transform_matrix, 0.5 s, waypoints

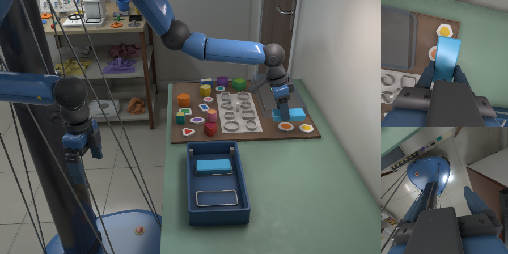R 151 -220 166, 0 0 -100, 0 -100 0, 94. L 649 262 98, 25 7 -96, 25 -97 0, 49. Base. Camera 607 -883 793, -21 80 -56, 97 23 -3
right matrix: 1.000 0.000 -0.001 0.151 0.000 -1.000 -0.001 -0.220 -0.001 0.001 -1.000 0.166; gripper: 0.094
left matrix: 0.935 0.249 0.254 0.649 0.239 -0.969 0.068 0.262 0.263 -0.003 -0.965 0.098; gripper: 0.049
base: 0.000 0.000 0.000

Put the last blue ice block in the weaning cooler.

right matrix: 1.000 0.000 0.000 0.150 0.000 -1.000 0.000 -0.221 0.000 0.000 -1.000 0.166
left matrix: 0.935 0.248 0.253 0.567 0.239 -0.969 0.066 0.093 0.261 -0.001 -0.965 0.098; gripper: 0.038
